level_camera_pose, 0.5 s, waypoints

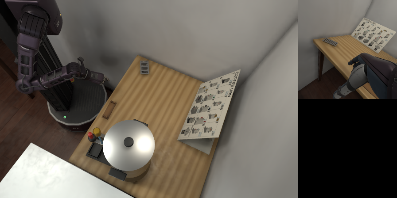R -230 1043 675, 4 95 31, 99 0 -12, 55, tips 13 -7 104, 12 85 105, 5 36 62, -9 34 55, -18 33 50. Base. Camera 1152, 4 88 47, 100 -5 0
R443761419504595531599500488055t500500500i500500500m500500500r500500500l500500500 B500500500

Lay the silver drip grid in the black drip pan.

R482771447500595530600500500055l501500500
